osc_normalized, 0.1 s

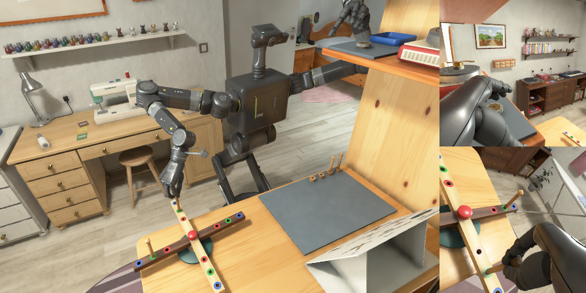R 237 -556 161, -3 -4 -100, 53 -85 2, 1, tips 14 37 124, 24 49 125, 7 57 125, -10 43 56, -22 42 51. L 331 113 680, 15 -74 -65, -88 21 -43, 96, tips 15 12 123, 21 -106 124, 4 -106 125, -13 -107 122, -28 -104 102. Base. Camera 968 -710 848, -75 37 -55, 48 88 -7

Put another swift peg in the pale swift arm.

[-0.002, 0.001, -0.013, 0.000, 0.000, 0.000, 1.00, 0.000, 0.000, 0.000, 0.000, 0.000, 0.000, 0.000, 0.000, 0.000, 0.000, 0.000, 0.000, 0.000, 0.000, 0.000, 0.000, 0.000, 0.000, 0.000, 0.000, 0.000, -1.00, 0.000, 0.000, 0.000, 0.000, 0.000, 0.000, 0.000, 0.000, 0.000, 0.000, 0.000, 0.000, 0.000, 0.000, 0.000, 0.000, 0.000, 0.000]
